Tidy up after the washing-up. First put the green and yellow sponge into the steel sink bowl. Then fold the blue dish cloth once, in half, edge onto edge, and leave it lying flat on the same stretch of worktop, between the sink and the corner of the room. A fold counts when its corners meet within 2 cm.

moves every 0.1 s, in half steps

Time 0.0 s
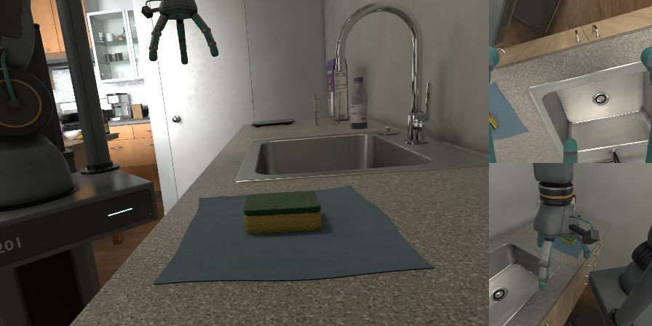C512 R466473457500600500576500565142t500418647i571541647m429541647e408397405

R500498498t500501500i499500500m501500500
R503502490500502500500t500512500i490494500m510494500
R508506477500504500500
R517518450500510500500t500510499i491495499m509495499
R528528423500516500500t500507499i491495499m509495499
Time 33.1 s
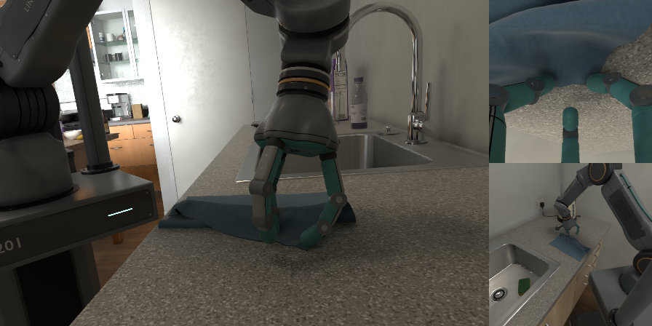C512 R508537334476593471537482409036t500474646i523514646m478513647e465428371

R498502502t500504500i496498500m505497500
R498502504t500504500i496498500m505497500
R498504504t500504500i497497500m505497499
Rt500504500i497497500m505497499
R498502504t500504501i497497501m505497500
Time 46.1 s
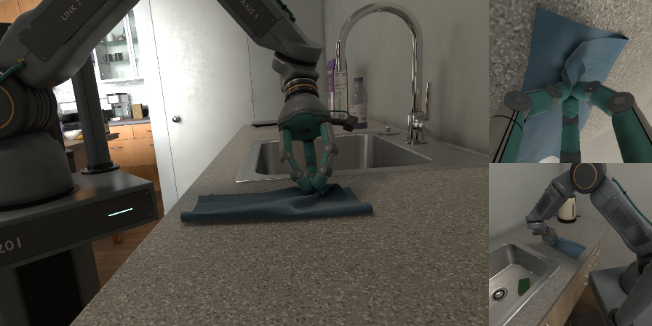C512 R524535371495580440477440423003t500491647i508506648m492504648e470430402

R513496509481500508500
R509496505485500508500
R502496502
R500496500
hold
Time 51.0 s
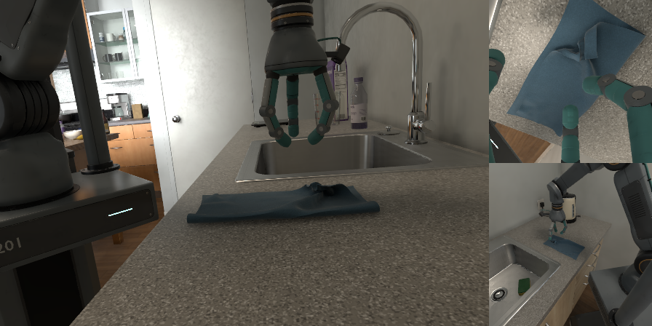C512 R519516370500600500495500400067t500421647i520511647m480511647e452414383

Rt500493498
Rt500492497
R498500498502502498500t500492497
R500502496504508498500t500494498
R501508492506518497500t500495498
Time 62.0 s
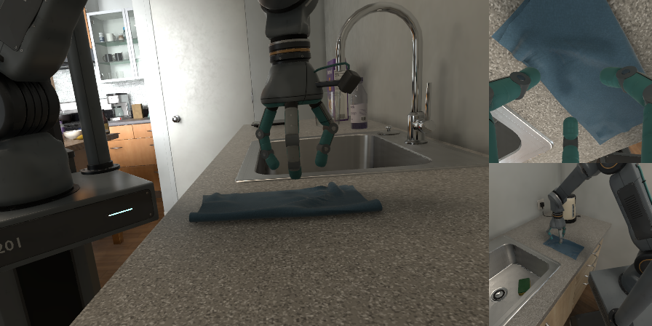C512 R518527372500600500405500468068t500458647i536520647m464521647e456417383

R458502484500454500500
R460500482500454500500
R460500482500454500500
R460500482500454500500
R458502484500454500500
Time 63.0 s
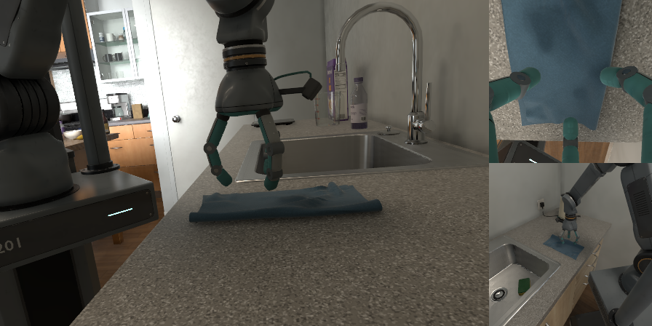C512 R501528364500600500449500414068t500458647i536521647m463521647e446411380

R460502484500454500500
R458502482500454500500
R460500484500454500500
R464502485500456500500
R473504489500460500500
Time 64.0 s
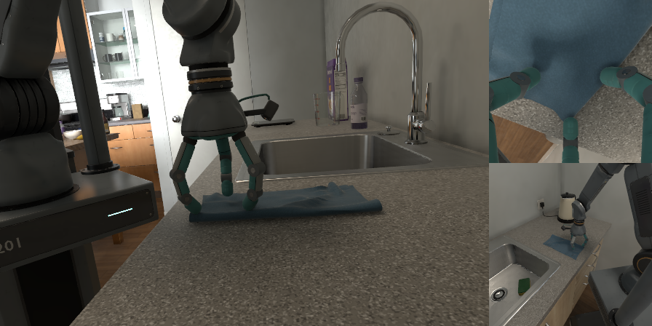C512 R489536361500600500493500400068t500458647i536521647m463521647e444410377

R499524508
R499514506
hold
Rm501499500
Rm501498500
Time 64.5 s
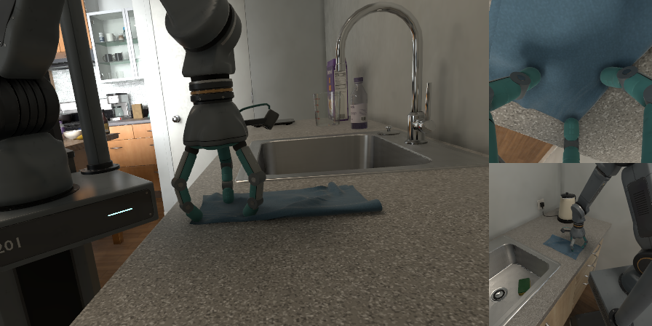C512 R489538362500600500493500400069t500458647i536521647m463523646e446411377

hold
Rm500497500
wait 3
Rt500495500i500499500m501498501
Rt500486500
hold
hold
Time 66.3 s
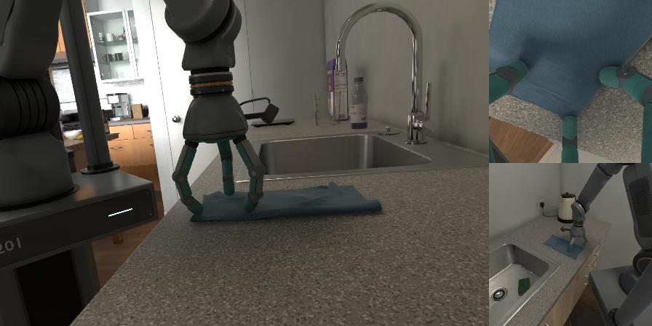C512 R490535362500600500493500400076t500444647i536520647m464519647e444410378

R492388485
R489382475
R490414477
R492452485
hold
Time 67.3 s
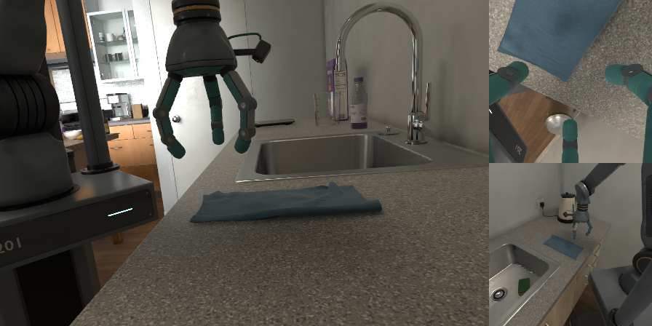C512 R488513358500600500493500400085t500446647i543524647m458524647e430403380

R487430471
R485422467
R487428469
R490446477498500502500
R492462485
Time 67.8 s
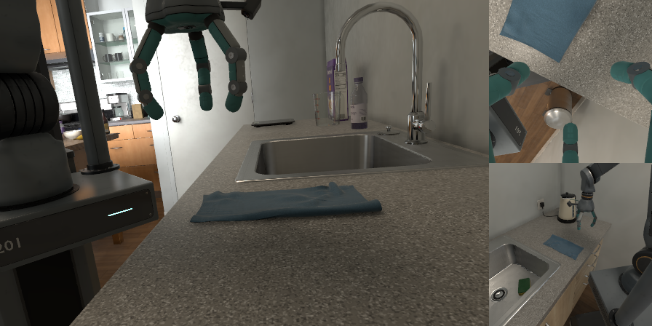C512 R485500352500600500493500400090t500447647i546526647m455526647e422400381

R495480490
R497490494500500500500
hold
hold
hold
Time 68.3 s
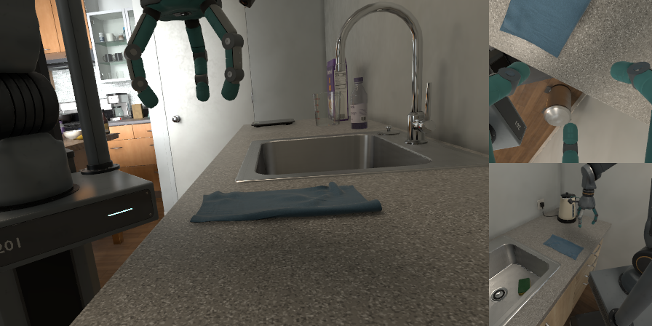C512 R485497351500600500493500400090t500447647i546526647m455526647e421400382

hold
hold
hold
hold
hold
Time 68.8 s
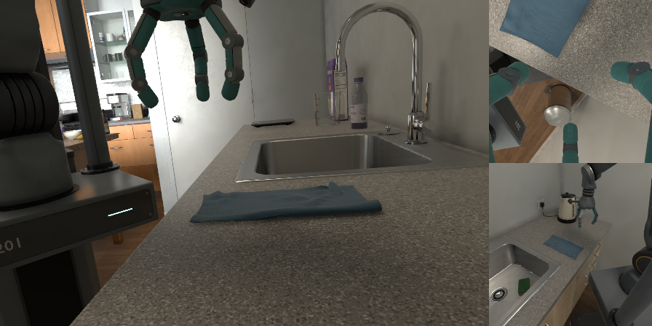C512 R485497351500600500493500400090t500447647i546526647m455526647e421400382

done
